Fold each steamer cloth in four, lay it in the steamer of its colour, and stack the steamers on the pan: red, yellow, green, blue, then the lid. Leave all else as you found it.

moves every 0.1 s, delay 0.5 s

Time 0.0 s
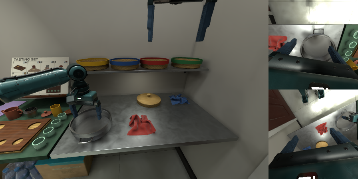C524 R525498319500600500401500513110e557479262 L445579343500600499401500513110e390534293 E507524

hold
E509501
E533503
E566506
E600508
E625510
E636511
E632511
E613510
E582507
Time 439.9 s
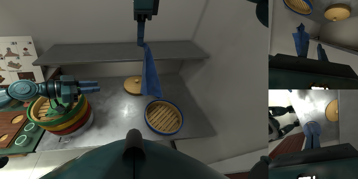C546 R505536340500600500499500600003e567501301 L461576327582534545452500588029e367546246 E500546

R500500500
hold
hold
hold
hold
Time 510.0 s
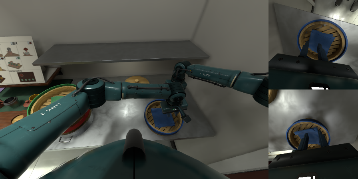C546 R556624351492599492599508508037e603551296 L550623320522597510403522493032e465561305 E500546

R492508525515497500504 L465513509496500508500e485500502
R493508525515497500500 L470518506497500506500e487502501
R493509524514498500500 L476521505498500504500
R494507520512498500500 L485522502499500502500
R495505514509498500500 L490520502
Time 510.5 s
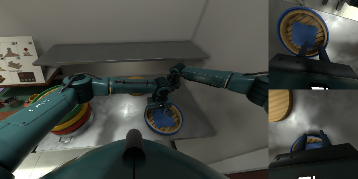C546 R552628365494598518599504511045e600552298 L531624323508600504401508492035e454559308 E500546

R497503507505499500500 L496511501
hold
L500500500
hold
hold
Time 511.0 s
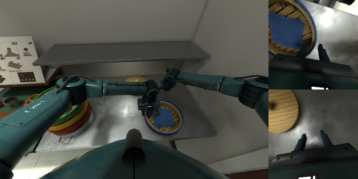C546 R548632377493591541599500516049e597555299 L518634326500600499400500493035e448561308 E500546

L500502500
L500505500
L500506500
L501506500
L500506500
L500506500
L500506500
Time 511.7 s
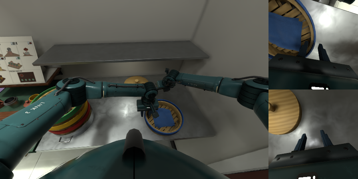C546 R547632378493590543599500516049e596556299 L517636326500600500400500492035e447563308 E500546

L500506500
L500506500
L500506500
L501506500
L500506500
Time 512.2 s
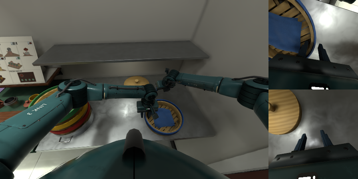C546 R547632378493590543599500516049e596556299 L517639326500600500400500492035e448565307 E500546

L500506500
L500506500
L500506500
L500504500
L500502500501500500500
